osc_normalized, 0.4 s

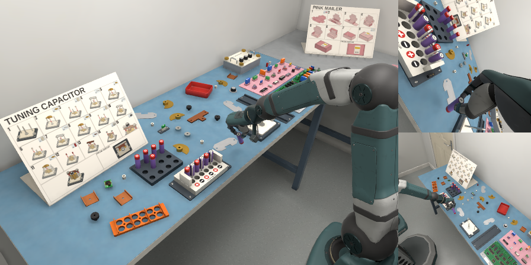R 517 -284 104, -1 -42 -91, 100 -4 0, 6, tips 17 31 124, 16 61 126, 6 44 70. Base. Camera 183 582 797, 40 -69 -60, -85 -52 3

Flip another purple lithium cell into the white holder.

[0.000, 0.002, 0.098, -0.290, -0.011, 0.246, 1.00, -0.008, 0.002, -0.002, 0.000, 0.000, 0.000, 0.000, 0.000, 0.000, 0.000, 0.000, 0.000]
